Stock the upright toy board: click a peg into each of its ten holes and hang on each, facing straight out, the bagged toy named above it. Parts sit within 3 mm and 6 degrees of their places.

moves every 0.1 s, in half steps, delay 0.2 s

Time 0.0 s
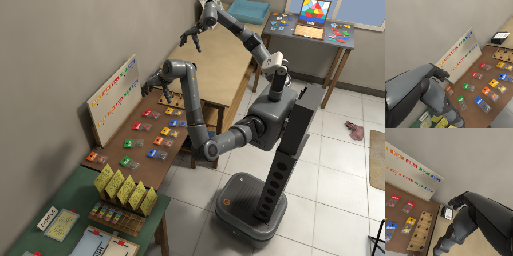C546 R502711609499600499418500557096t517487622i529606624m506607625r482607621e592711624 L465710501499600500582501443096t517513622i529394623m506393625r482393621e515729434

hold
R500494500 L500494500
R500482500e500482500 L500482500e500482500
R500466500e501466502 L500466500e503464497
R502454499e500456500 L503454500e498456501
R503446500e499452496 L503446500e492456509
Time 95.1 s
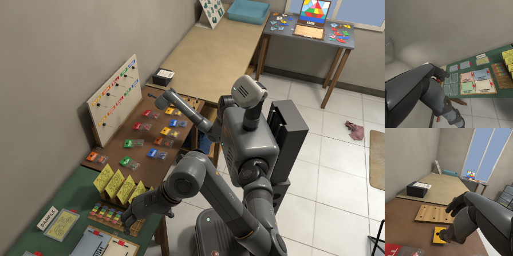C546 R467800599481589541561478576044t517517624i526577624m506578625r485578621e538799525 L471688342500600500599501513096t517513622i529394623m506393625r482393621e553707325

R592506595472494479500e459492500
R593508592472492481500e461486516
R584514589473492486500e471482534
R570520580477492488500e479480540
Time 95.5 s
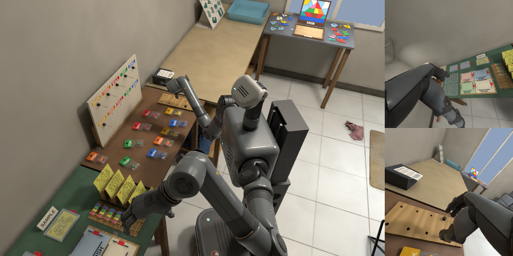C546 R488802618495598519555486582044t517517624i526577624m506578625r485578621e533797526 L471688341499600500599501513096t517513622i529394623m506393625r482393621e553707325

R537530552488494492500e490486526
R505534522497498497500
R494522505
hold
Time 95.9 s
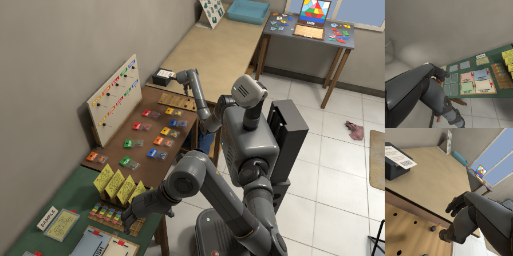C546 R500807632502600505550495586044t517517624i526577624m506578625r485578621e528793533 L471688342499600499599501513096t517513622i529394623m506393625r482393621e553707325

hold
hold
hold
hold
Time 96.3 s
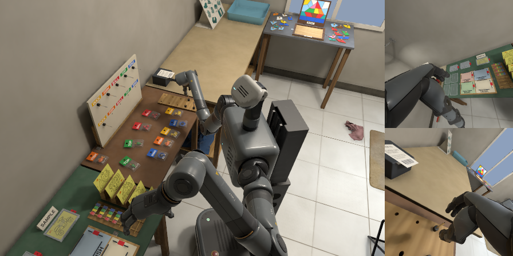C546 R499809632502600506550494586044t517517624i526577624m506578625r485578621e528793533 L470688341500600500599500513096t517513622i529394623m506393625r482393621e553707325

hold
R500516500t500503500i500498501m500496500r500497500
R500534500t500505500i500496501m500494500r500495500
R500550500t500505500i500495500
R500554500t500505500i499493500m500494500r500495500
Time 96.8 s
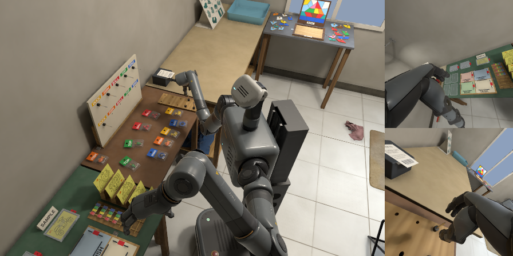C546 R499810632502600506550494586044t517517624i526577625m506577625r485577621e529794532 L470688341500600500599500513096t517513622i529394623m506393625r482393621e553707325

R500548500t500505500i499493500m500494500r500495500
R500534500t500505500i499494500m500494500r500495500
R500522500t500505500i499493500m500494500r500495500
R500512500t500505500i499493500m500494500r500495500
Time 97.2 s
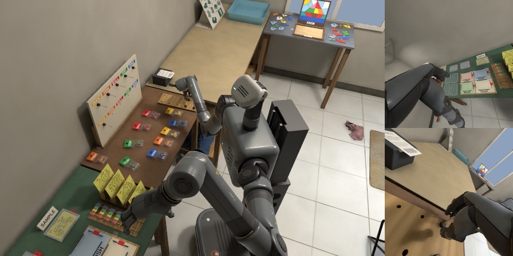C546 R499821632502600505550494586030t517523624i526570625m506569625r485571621e530795530 L470688342500600499599500513096t517513622i529394623m506393625r482393621e553707325

R500506500t500505500i499493500m500494500r500495500
Rt500505499i499493499m500494499r500495500
Rt500506499i499493499m500494499r500495500
Rt500505500i499493500m500494500r500495500
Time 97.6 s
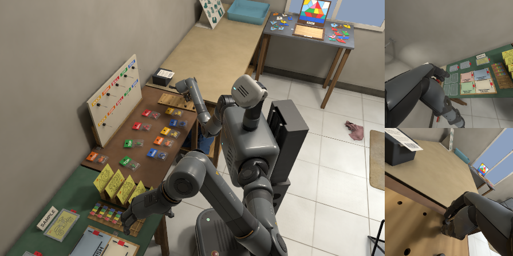C546 R499825632502600506550494586017t517529624i525561625m506562625r486565621e530795529 L470688342500600500599501513096t517513622i529394623m506393625r482393621e553707325

Rt500499500i500499500m500495500r500495500
Rt500502499i500497498m500500499r501492500
Rt501508497i500495497m500500498r501493500
Rt501511497i500495498m500500499
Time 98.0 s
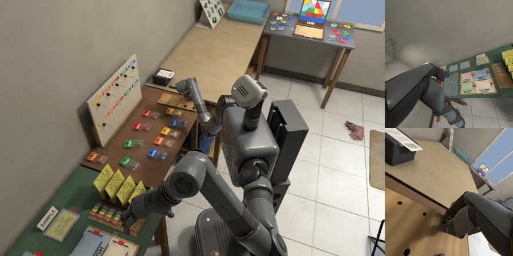C546 R500824632502600506550494586009t517531624i524557626m506557625r486559621e530795530 L470688342500600499599501513096t517513622i529394623m506393625r482393621e553707325

hold
Rt501508498i500494498m500498499
Rt501508498i499493498m500496499r500499500
hold
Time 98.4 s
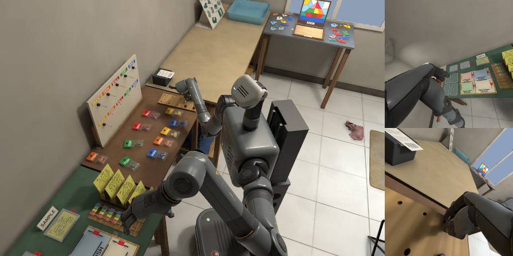C546 R499825632502600506550494586008t516533623i524557625m506558625r487552621e530795529 L470688342500600499599500513096t517513622i529394623m506393625r482393621e553707325

R500498500t502509498i499493498
R500490500
R500476500t502510497
R502450496i499493497m500497498
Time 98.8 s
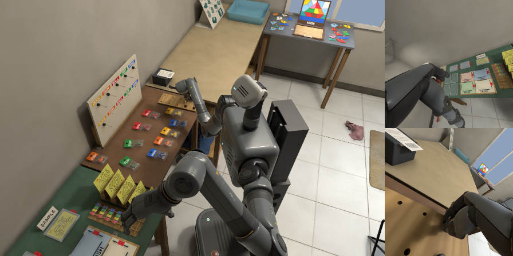C546 R499825632502600506550494586008t516533623i524557625m506557625r487551621e530795529 L470688342500600499599501513096t517513622i529394623m506393625r482393621e553707325

R500430487503500500500
R473434463515504506500t502510497i499492497m500496498
R439450434528508516500t502511497
R413468418538510521500t502512496
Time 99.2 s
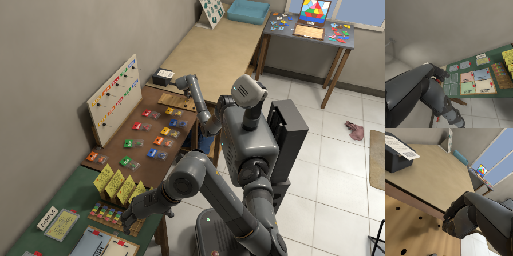C546 R499815631502600507550493586007t517533623i524557625m506557624r487551621e530795530 L470688342500600499599500513096t517513622i529394623m506393625r482393621e553707325

R404482413539510523500
R400488411540506527500
R403488411538504531500e524512444
R404488413536500535500e551514490
